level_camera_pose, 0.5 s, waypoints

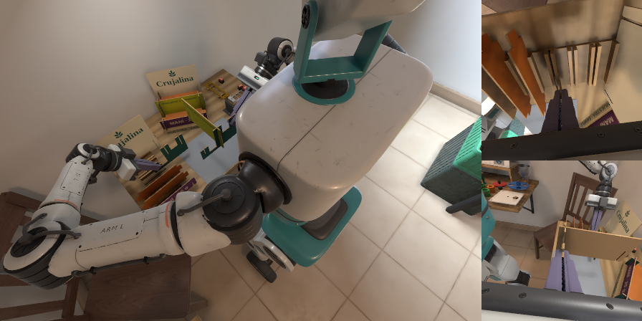R -52 556 463, -59 57 -57, -70 0 72, 2. L -355 709 382, 36 87 34, -70 0 72, 2. Base. Camera 772, -4 87 49, 100 4 0
R487639366441557443430500572002 L411677346536587534430500572002 B500500500

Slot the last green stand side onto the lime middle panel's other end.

R487639366441557443430500572000 L430679368536587535430500571000
